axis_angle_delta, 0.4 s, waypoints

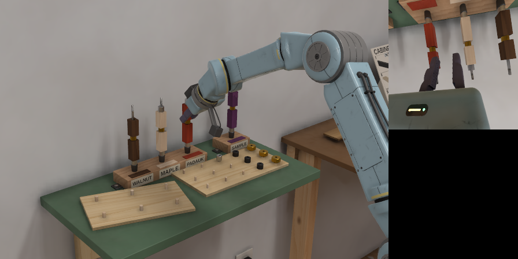R 765 -54 1045, 66 7 -74, -12 99 -1, 27. Base. Camera -317 831 1598, 70 -60 -39, -64 -77 1

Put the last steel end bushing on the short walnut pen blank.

position: -1.8 -10.2 -9.4; rotation: -0.02 0.08 1.00 12.4
base: 0.0 0.0 0.0
